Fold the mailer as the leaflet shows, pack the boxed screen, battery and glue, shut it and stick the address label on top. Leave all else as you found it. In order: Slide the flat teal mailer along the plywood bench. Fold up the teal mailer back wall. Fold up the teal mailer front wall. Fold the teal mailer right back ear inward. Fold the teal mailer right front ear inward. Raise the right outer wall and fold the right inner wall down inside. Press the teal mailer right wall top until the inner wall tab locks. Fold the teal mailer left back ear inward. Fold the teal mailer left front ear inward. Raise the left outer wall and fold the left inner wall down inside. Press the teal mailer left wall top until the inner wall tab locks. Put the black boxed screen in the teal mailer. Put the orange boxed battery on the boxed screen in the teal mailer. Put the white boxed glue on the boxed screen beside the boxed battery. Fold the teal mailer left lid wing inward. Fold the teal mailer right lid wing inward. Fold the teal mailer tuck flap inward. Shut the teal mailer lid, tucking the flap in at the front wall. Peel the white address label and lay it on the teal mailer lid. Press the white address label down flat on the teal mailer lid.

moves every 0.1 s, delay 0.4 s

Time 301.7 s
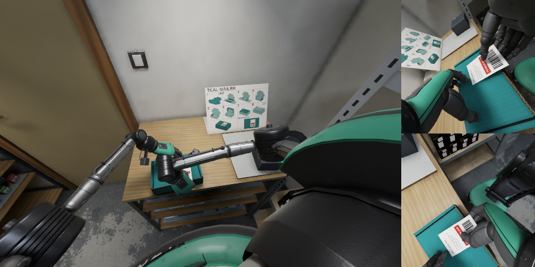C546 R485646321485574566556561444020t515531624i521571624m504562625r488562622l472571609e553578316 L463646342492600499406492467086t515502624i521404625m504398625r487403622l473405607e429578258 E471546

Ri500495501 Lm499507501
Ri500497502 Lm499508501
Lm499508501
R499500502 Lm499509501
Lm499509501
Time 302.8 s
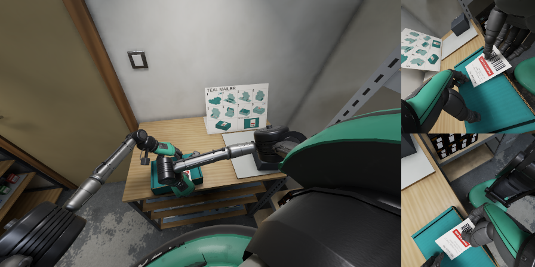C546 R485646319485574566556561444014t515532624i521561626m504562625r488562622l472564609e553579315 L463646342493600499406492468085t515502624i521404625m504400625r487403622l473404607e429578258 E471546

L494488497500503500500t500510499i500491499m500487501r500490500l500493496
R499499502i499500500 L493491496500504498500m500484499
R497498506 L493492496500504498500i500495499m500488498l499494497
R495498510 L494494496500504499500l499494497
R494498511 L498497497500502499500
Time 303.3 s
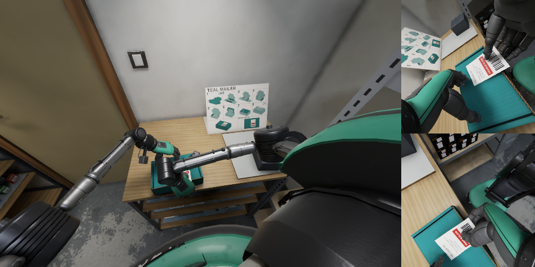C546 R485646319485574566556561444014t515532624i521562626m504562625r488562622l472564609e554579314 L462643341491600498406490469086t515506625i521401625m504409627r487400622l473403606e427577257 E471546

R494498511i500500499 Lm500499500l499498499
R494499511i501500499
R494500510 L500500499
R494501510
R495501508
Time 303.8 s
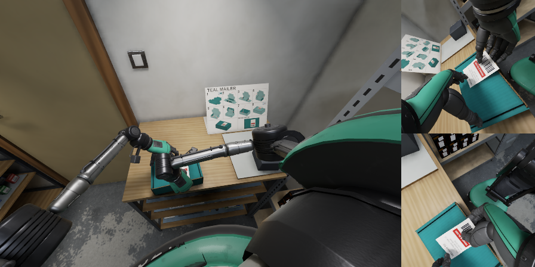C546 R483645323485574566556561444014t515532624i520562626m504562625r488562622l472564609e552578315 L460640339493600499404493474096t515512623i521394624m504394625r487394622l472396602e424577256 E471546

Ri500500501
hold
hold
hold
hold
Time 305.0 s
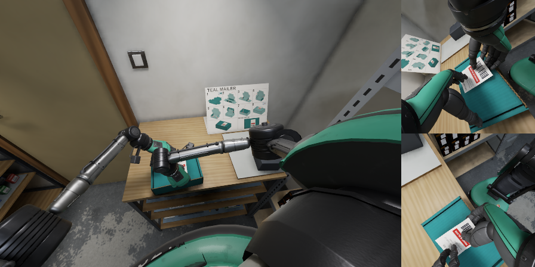C546 R480646328485574566556561444014t515532624i521562626m504562625r488562622l472564609e549577316 L459641339493600498404493474096t515512623i521394624m504394625r487394622l472396602e424577256 E471546

L501511506
L501512502
L500512500
L500511499
Ri499500501 L499508499
Ri499501501
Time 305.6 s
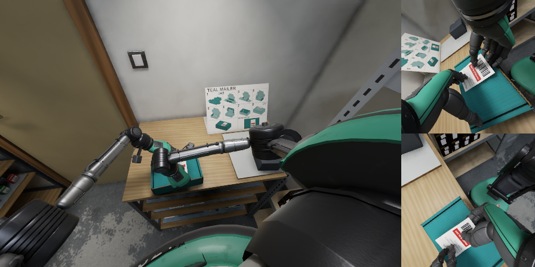C546 R480646328485574566556561444014t515532624i521561625m504562625r488562622l472564609e550577316 L460643341493600498404493474096t515512623i521394624m504394625r487394622l472396602e427576258 E471546

L499507499
hold
Lm500499501
Ri501500500
hold
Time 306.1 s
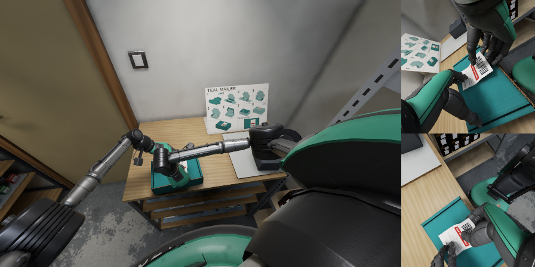C546 R480646328485574566556561444014t515532624i520562626m504562626r488562622l472564609e550577316 L460646342495600500404495474096t515512623i521394624m504394625r487394622l472396602e429576259 E471546

hold
Lm499499502
hold
Lm499498502
hold
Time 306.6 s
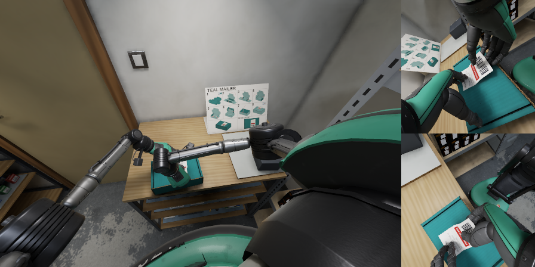C546 R480646328485574566556561444014t515532624i521562626m504562626r488562622l472564609e550577316 L460646342496600500403496474096t515512623i521394624m504394624r487394622l472396602e429577259 E471546

L499509499
Rt500496501i500503500m500503500r500503500l500504500 L499511499
R501499499t500492500i500509499m500507500r500507500l500508500
R502498496i500510499l500507500
R502498495i500507500 Lm499497500
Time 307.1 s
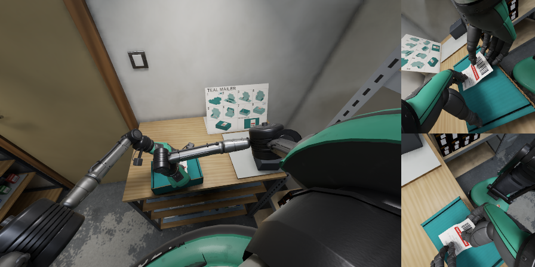C546 R480646328485574566556561444014t515532624i521562626m504562626r488562622l472564609e550577316 L460646342496600500403496474096t515512623i521394624m504394626r487394622l472396602e429577259 E471546

R502499496i500501501
R502500496
R501499496i500498500 Lm498497501
hold
R500500501
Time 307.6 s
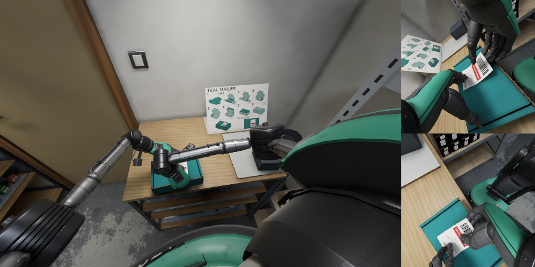C546 R480645327485574566556561444029t515525624i521571625m504569626r488569622l472571609e550578317 L460646342497600501403497474096t515512623i521394624m504394625r487394622l472396602e429577259 E471546

hold
hold
hold
Lm499496501
R500501503
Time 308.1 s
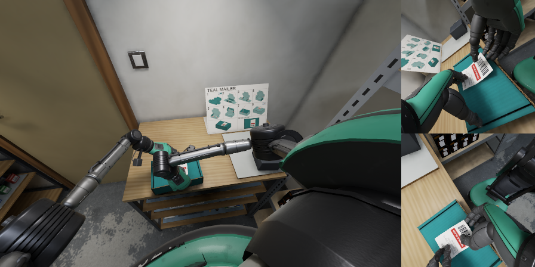C546 R481644325485574566556561444029t515525624i521569625m504569626r488569622l472571609e551578316 L460647342497600501403497474096t515512623i521394624m504394625r487394622l472396602e429577259 E471546

Lm499496502
R500501503
hold
hold
R501500500
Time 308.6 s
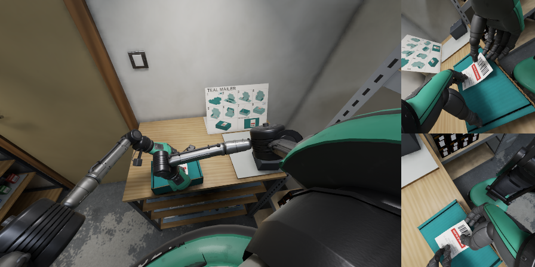C546 R481645325485574566556561444029t515525624i521569625m504569626r488569622l472571609e550578316 L460647342497600501403497474096t515512623i521394624m504394625r487394622l472396602e429577259 E471546

R502501493 Lm499496500
R506501487t500497500i500503500m500503500r500504500l500503500
R512498487500503502500t500491500i500509500m500509500r500509500l500509500 Lm498495500
R519495492499506503500t500497500i500503500m500503500r500503500l500503500
R528492500499509505500t500494500i500506500m500506500r500506500l500506500
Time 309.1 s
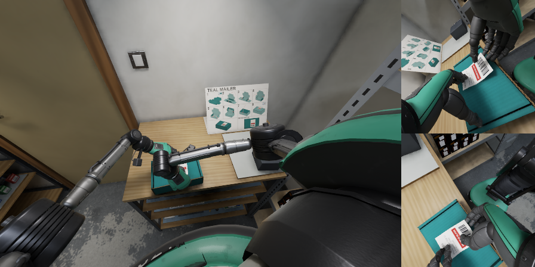C546 R481645325485574566556561444029t515525624i521569625m504569626r488569622l472571609e551578317 L460646342497600501403497474096t515512623i521394624m504394626r487394622l472396602e429577259 E471546

R534490506499512507500t500491500i500508500m500508500r500508500l500508500
R537490510499515508500t500485500i500514500m500514500r500514500l500513500
R537491513498517509500t500483500i500517500m501517500r500516500l501513498
R537492517499517509500t500486500i500514500m501514500r500514500l501509498
R537493520499517509500i500508500l500507497
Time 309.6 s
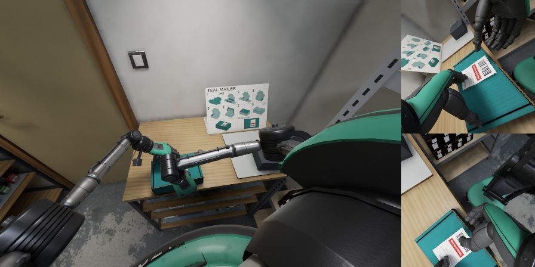C546 R487643320487574566551562441040t515519624i521575625m504575626r488575622l472577609e560577316 L460646342497600501403497474096t515512623i521394624m504393625r487394622l472396602e429577259 E471546

R537493522499517510500 Lm499497500
R534493523499515509500
R521496516499509505500
R507499507499504502500
hold
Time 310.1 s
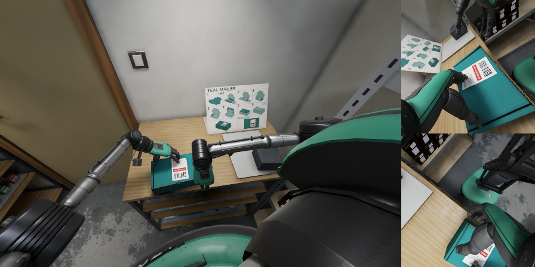C546 R507638325494573568521567429080t515500624i521595626m504594626r487595622l473592608e583568313 L460646342497600501403497474096t515512623i521394624m504393625r487394622l472396602e429577259 E471546

Lm500496501
L500508499
L500502499m500497501
L501495497497499504500
L505490490497494504500
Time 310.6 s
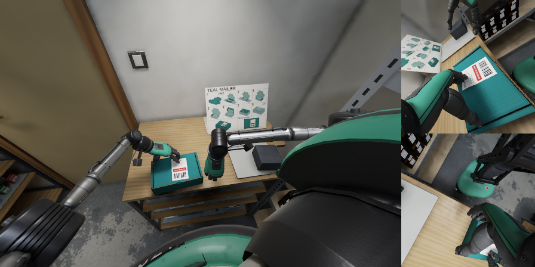C546 R518635332499574567500567426083t515497624i521596626m504596626r487597622l473595607e593560309 L460647342497600501403497474096t515512623i521394624m504393625r487394622l472396602e429577259 E471546

L509488482498489504500m500501500
L510493478499489503500m500503500
L509500481499491502500
L505509489499494501500
L502514497
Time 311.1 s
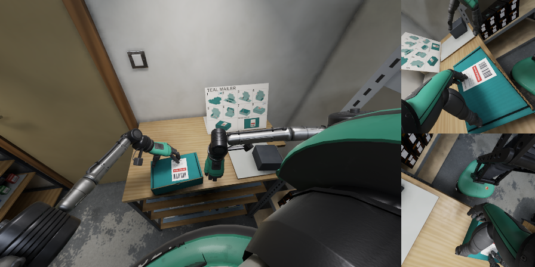C546 R518636332499574567501567426083t515497624i521596626m504596626r487597622l473595607e593560308 L460644339494600498405493471096t515512623i521394624m504390626r487394622l472396602e425578255 E471546

L500510501
L499504500
L498498499
L499492498
L503488490
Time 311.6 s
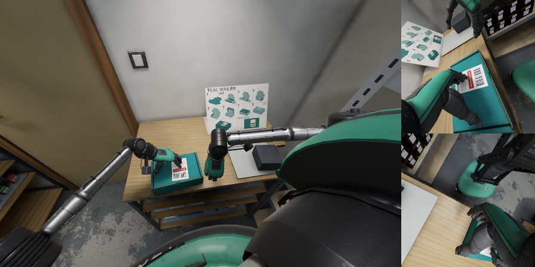C546 R518635332499574567501567426083t515497624i521596626m504596626r487597622l473595607e593560309 L464646333491600496410490457096t515512623i521394624m504394625r487394622l472396602e420583248 E471546

L505490480e484501486
L504500482
L501510492
L501513498
L501510500
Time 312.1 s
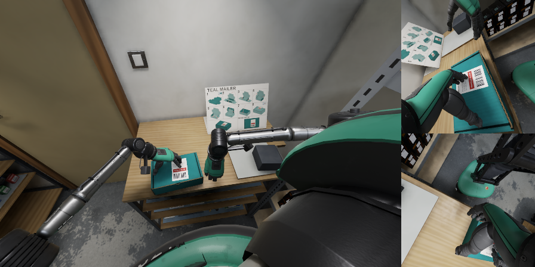C546 R518636332499574567501567426083t515497624i521596626m504596626r487597622l473595607e593560308 L464643330491600496410490458096t515512623i521394624m504393626r487394622l472396602e418583246 E471546

L500503501
L499498499m500499500
L500492496
R500500500 L502488493
L503493488
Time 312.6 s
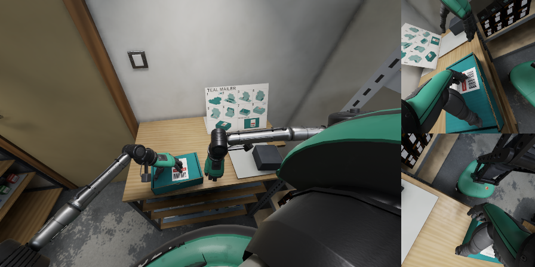C546 R518636332499574567501567426083t515497624i521596626m504596626r487597622l473595607e593560309 L465646326491600496410490458096t515512623i521394624m504394625r487394622l472396602e416585243 E471546

L504501483
L503509488
L501514495
L500510499
L500504500
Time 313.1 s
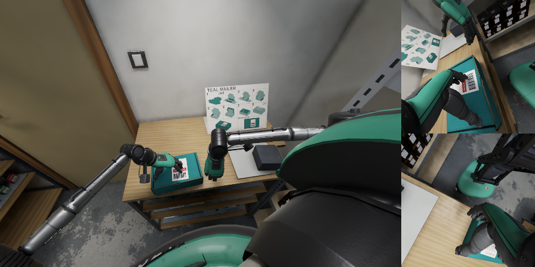C546 R518636332499574567501567426083t515497624i521596626m504596626r487597622l473595607e593560308 L466643324491600496410490458096t515512623i521394624m504393625r487394622l472396602e414585240 E471546

hold
hold
L499493500
L498484500499499502500
L492486499502493502500
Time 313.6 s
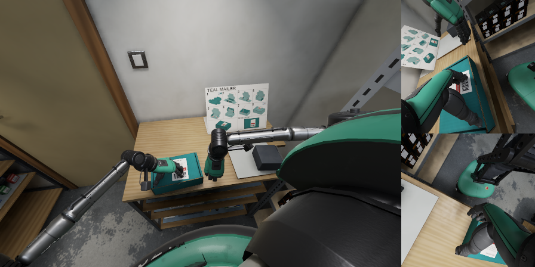C546 R518636332499574567501567426083t515497624i521596626m504596626r487597622l473595607e593560309 L467646320492600497410491458096t515512623i521394624m504395625r487394622l472396602e414587238 E471546

L486497496504487503500
L489507495503490502500
L496511497
L499513500
L500513501500500501500
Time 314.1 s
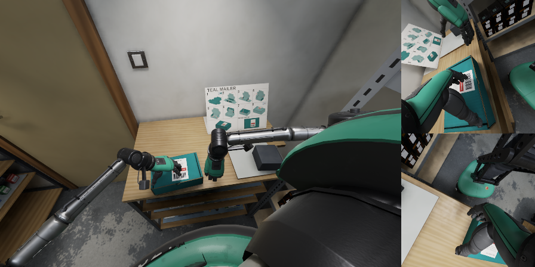C546 R518636332499574567501567426083t515497624i521596626m504596626r487597622l473595607e593560308 L465642320490599497412490454096t515512623i521394624m504393625r487394622l472396602e411586236 E471546

L500508500
L499505498
L499495499
L502485501m499498501
L520486505
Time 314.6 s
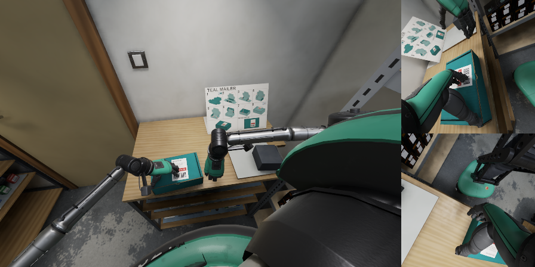C546 R518636332499574567501567426083t515497624i521596626m504596626r487597622l473595607e593560309 L462646319489599500417491446096t515512623i521394624m505396625r487394622l472396602e410587233 E471546

L535495506
L528505504500500500500m501501500
L511510501
L501513499
L498513499
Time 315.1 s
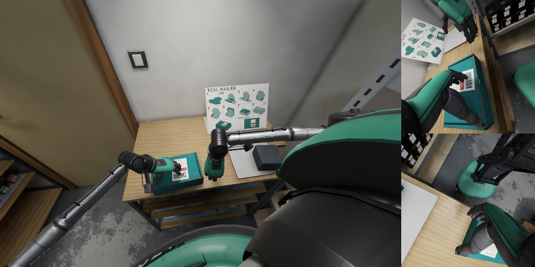C546 R518636332499574567501567426083t515497624i521596626m504596626r487597622l473595607e594560308 L466643319488599499417490446096t515512623i521394624m503393626r487394622l472396602e411587234 E471546

hold
L498506498m499499500
L499495499
L499485503m499500501
L497485520
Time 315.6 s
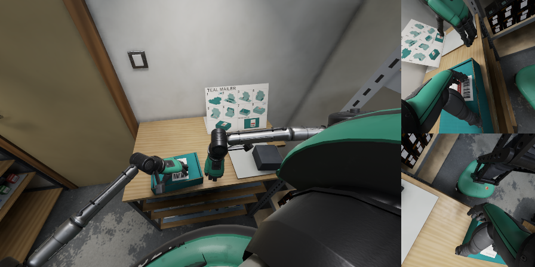C546 R518636332499574567501567426083t515497624i521596626m504596626r487597622l473595607e594560309 L473646321489599500417491445096t515512623i521394624m505394625r487394622l472396602e416589237 E471546

L495493535
L494499543
L495501541
L497505526
L498509509
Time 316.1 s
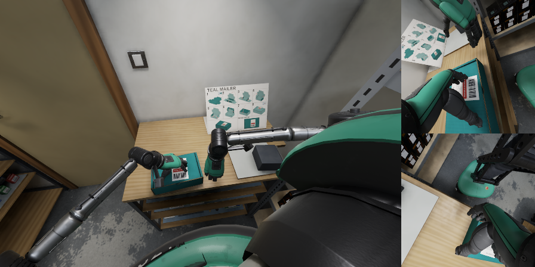C546 R518636332499574567501567426083t515497624i521596626m504596626r487597622l473595607e593560309 L472642326489599499417490445096t515512623i521394624m504393625r487394622l472396602e416587239 E471546

L499511500
L499511498
L499509498
L499506498m501499500
L499496499
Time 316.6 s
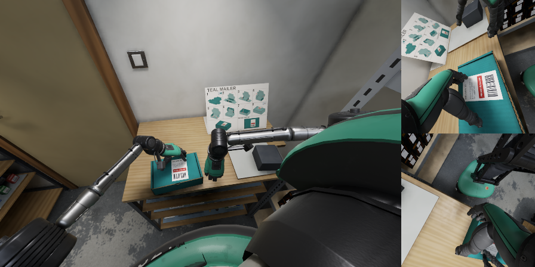C546 R518636332499574567501567426083t515497624i521596626m504596626r487597622l473595607e593560308 L470645339488599498417489446096t515512623i521394624m503393626r487394622l472396602e425583251 E471546

L496487499
L481487498
L467496495
L473505495
L490510497e496499498
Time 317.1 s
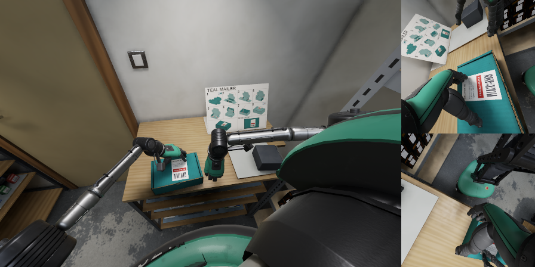C546 R518636332499574567501567426083t515497624i521596626m504596626r487597622l473595607e593560308 L470644339489599500417491446096t515512623i521394624m504393625r487394622l472396602e425584250 E471546

L499512499
L500511500
L500508500
Lm499498501
hold
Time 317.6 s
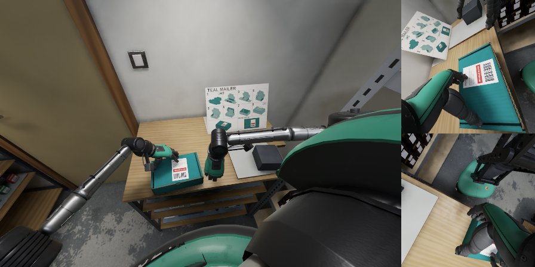C546 R518636332499574567501567426083t515497624i521596626m504596626r487597622l473595607e594560309 L460644338489599499417490446096t515512623i521394624m504393625r487394622l472396602e420583248 E471546

Lm499497501
Lm498496501
hold
hold
Lm498495500
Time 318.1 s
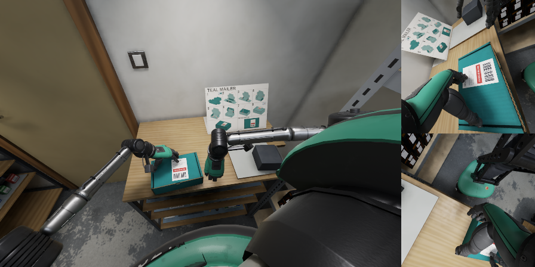C546 R518636332499574567501567426083t515497624i521596626m504596626r487597622l473595607e593560309 L460646339490600501416492446096t515512623i521394624m505396625r487394622l472396602e420583249 E471546

hold
Lm498494500
hold
Lm498494500
Lm498493500
hold
L500506500
L500497500m497493500
L500484500m497492500
L495473498m500499500
L487470493m502504500
L478471487m502505500
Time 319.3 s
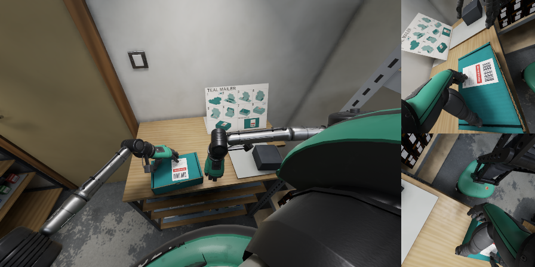C546 R518635332499574567501567426083t515497624i521596626m504596626r487597622l473595607e593560309 L460646339490600501416492446096t515512623i521394624m504394625r487394622l472396602e420583248 E471546

L472472483m501504500
L466478480
L463485479
L460490477
L459492476
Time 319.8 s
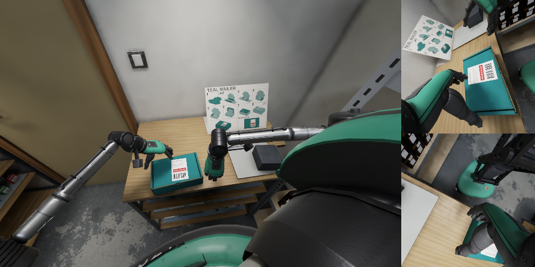C546 R518636332499574567501567426083t515497624i521596626m504596626r487597622l473595607e593560308 L455634335488599499417490446096t515512623i521394624m503392625r487394622l472396602e413581244 E471546

L458493475
L459493476
L472495484
L489499493
hold
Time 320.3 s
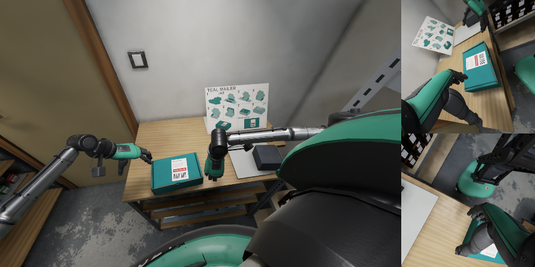C546 R518636332499574567501567426083t515497624i521596626m504596626r487597622l473595607e593560308 L433625322488599499417490446096t515512623i521394624m504393625r487394622l472396602e400578231 E471546

hold
hold
hold
R499491503t500495500i500505500m500505500r500505500l499506497
R498482506t500490499i500509499m500510500r500508500l499509495
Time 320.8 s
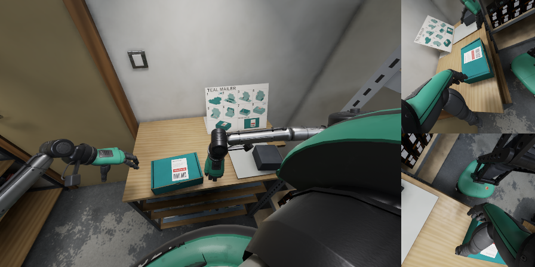C546 R518636332499574567501567426083t515497624i521596626m504596626r487597622l473595607e593560309 L423624316488599499417490446096t515512623i521394624m504393625r487394622l472396602e395576223 E471546

R498478508i500508499r500508500
R498478509i500505499r500506499
R498478509
R498479508
R499487504
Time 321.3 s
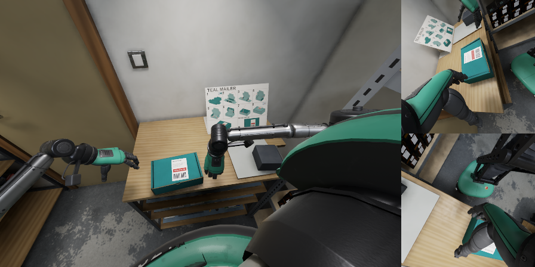C546 R518631334499574567501567426096t515490624i521603625m504603626r487603622l473599605e594559309 L424624316488599499417489446096t515512623i521394624m504393625r487394622l472396602e395576224 E471546

hold
R500500500
hold
hold
hold
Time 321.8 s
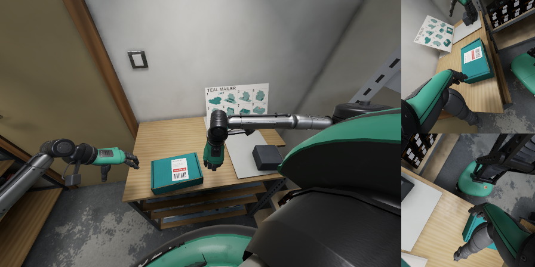C546 R517622337499574567501567426096t515488623i521606624m504606626r487607621l473601604e594556310 L424624316488599499417489446096t515512623i521394624m504393625r487394622l472396602e395576224 E471546

hold
R500499498
hold
hold
hold
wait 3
